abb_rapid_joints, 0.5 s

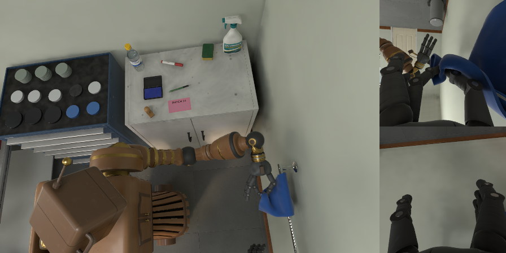R joints 22 0 113 0 -107 -90, 608 -237 25, 47 0 -88, 0 100 0, 126, tips 0 -75 145, 23 74 147, 0 74 147, -23 74 147. L joints 42 4 80 -107 99 29, 654 57 146, 7 -92 -39, 100 6 3, 2, tips 0 11 143, 23 -81 144, 0 -8 147, -23 -78 145. Torso joints 717. Camera 467 14 1275, -9 32 -94, 99 -8 -12
T_ROB_R: MoveAbsJ [22.5,0.0,112.9,0.1,-107.4,-89.9], vmax, fine, tool0;
T_ROB_R: g_MoveTo 126.1;
T_ROB_R: Set_thumb [0.0,-75.3,145.1];
T_ROB_R: Set_index [23.0,73.6,146.7];
T_ROB_R: Set_middle [0.0,73.6,146.7];
T_ROB_R: Set_ring [-23.0,73.6,146.7];
T_ROB_L: MoveAbsJ [41.7,4.4,80.1,-107.3,99.0,28.6], vmax, fine, tool0;
T_ROB_L: g_MoveTo 1.8;
T_ROB_L: Set_thumb [0.0,11.4,143.2];
T_ROB_L: Set_index [23.0,-80.7,144.3];
T_ROB_L: Set_middle [0.0,-8.1,147.0];
T_ROB_L: Set_ring [-23.0,-77.5,145.0];
Set_torso [716.9];

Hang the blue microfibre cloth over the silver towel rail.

T_ROB_R: MoveAbsJ [22.5,0.0,112.9,0.1,-107.4,-90.0], vmax, fine, tool0;
T_ROB_L: MoveAbsJ [41.3,4.4,80.1,-107.5,99.0,28.5], vmax, fine, tool0;
T_ROB_L: g_MoveTo 0.0;
T_ROB_L: Set_thumb [0.0,-16.2,127.0];
T_ROB_L: Set_index [23.0,-80.4,144.4];
T_ROB_L: Set_middle [0.0,35.9,112.0];
T_ROB_L: Set_ring [-23.0,-77.6,145.0];
